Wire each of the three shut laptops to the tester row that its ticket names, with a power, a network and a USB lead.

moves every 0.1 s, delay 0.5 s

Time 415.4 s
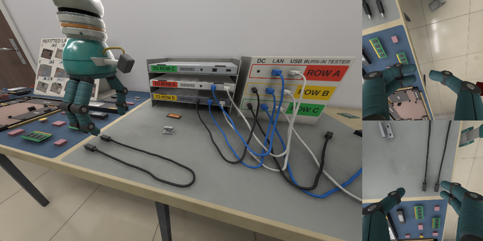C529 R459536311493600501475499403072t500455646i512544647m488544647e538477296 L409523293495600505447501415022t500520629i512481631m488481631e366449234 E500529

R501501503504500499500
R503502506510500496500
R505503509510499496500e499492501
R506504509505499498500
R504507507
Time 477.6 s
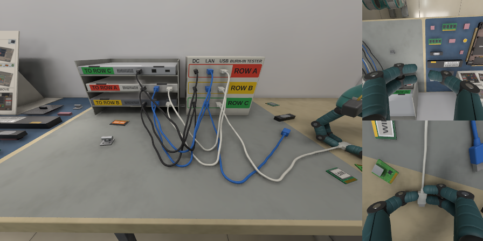C529 R594552305506600504467498594009t500484628i512509629m488513630e634457253 L413490301501600510401500510019t500519629i512482631m488483630e367446237 E500529

R500488500
R499482501
R497478502500499500500
R493470505500496500500
R488465506500493500500
R483462506500491500500
R479463504500488500500
R474465502500485500500e493489508
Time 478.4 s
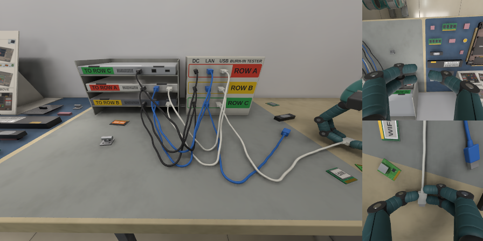C529 R594547305506600504467498594009t500485629i512509629m488513631e634455251 L413490301501600510401500510019t500519629i512482631m488483630e367446237 E500529

R470468500500483500500e491490512
R468470500499482500500e491491514
R468470499499481500500e490492515
R466473498500481500500e488490516
R464477498500481500500
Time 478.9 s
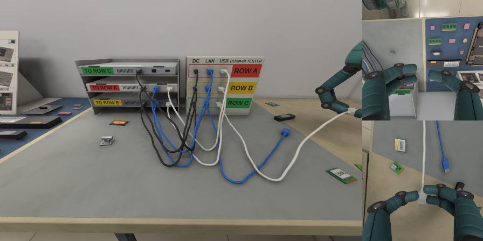C529 R587529307506600505454498589009t500485629i512509629m488513631e633450251 L413490301501600510401500510019t500519629i512482631m488483630e367446237 E500529

R461480498500482500500
R460485497499482500500
R458487496500481501500
R458487496500481501500
R458488497500482500500
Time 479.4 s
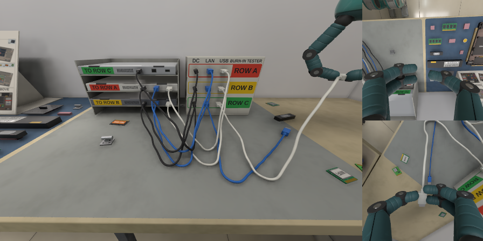C529 R570513307504600507427498568009t500485629i512509629m488513631e628445259 L413490301501600509401500510019t500519629i512482631m488483630e367446237 E500529

R457489499500482500500e469492525
R456493501500483501500e467493524
R456496504500485501500
R457499506500486500500
R457499508500486500500
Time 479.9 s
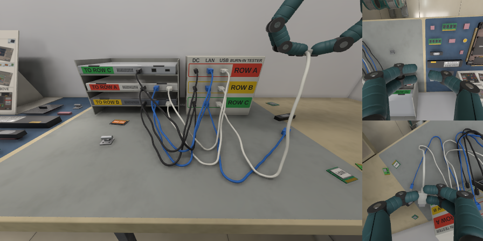C529 R548504305501600508408498539009t500485629i512509629m488513631e617441272 L413490301501600510401500510019t500519629i512482631m488483630e367446237 E500529

R456500509500487501500
R458501510500489501500e462502516
R461504515501492500500e462500513
R464506521501495500500
R466509526501498500500
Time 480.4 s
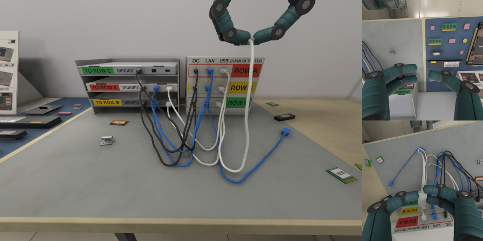C529 R525500306499600508401499510009t500485629i512509629m488513631e598440285 L413490301501600510401500510019t500519629i512482631m488483630e367446237 E500529

R469511528
R478517527502501500500
R487522525
R494523521
R499520517
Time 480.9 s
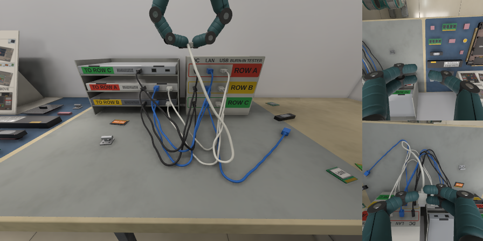C529 R503502313498600507400499492009t500485629i512509629m488513631e578441294 L413490301501600509401500510019t500519629i512482631m488483630e367446237 E500529

R500514512
R500509508
R500504504
R501502501
hold
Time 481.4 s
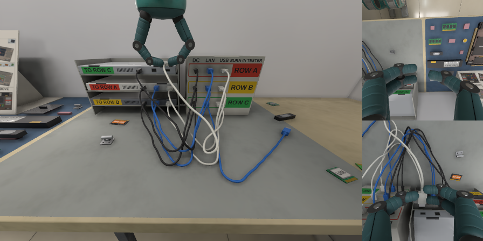C529 R492511327499600509400499492009t500485629i512509629m488513631e564448298 L413490301501600510401500510019t500519629i512482631m488483630e367446237 E500529

hold
R499500506499500500500
R498500511
R498500513498499500500
R498500512
